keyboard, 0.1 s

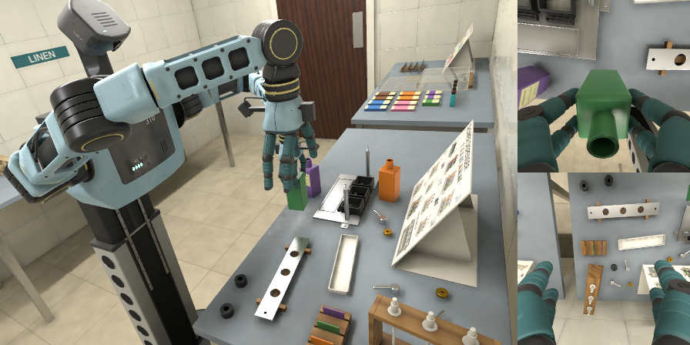R 16 283 551, 0 100 0, 47 0 88, 112, tips 19 -66 131, 19 66 131, -19 66 131, -19 -66 131. L 29 521 924, 0 100 -1, -42 -1 -91, 48, tips 19 32 130, 19 -32 131, -19 -33 131, -19 31 131. Base. Camera 686, -8 46 89, 99 17 0

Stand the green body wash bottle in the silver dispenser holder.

L> d21 r14 w2 q10 x15
